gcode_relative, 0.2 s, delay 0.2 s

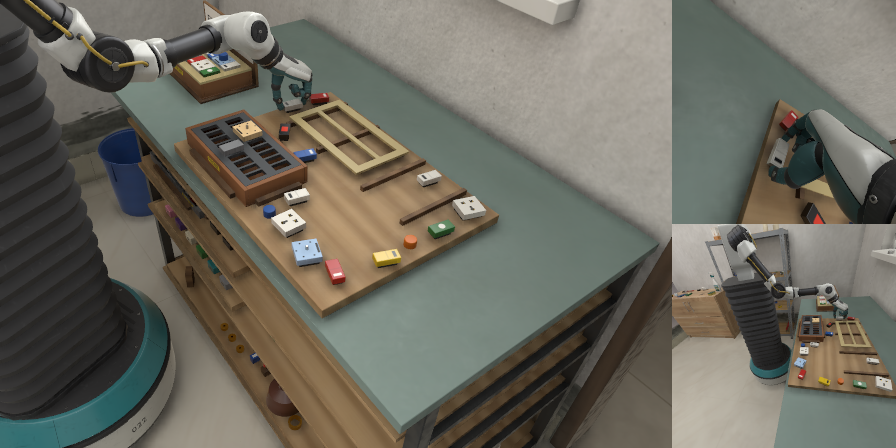R 573 -357 46, 0 0 -100, 88 -47 0, 26, tips 15 18 125, 15 75 126, 6 43 74, -10 40 66, -21 39 59. Base. Camera -371 -1087 743, 63 39 -67, 56 -83 4

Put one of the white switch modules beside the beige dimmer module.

G91 G1 X0.0 Y0.0 Z0.0 A0.0 B0.0 C0.0 S9.8
M100 (thumb) 0.5 8.8 -2.1
M100 (index) 0.8 -8.5 -2.3
M100 (middle) 0.0 0.0 -1.0
M100 (ring) 0.0 0.0 -1.0
M100 (little) 0.5 0.0 -1.1
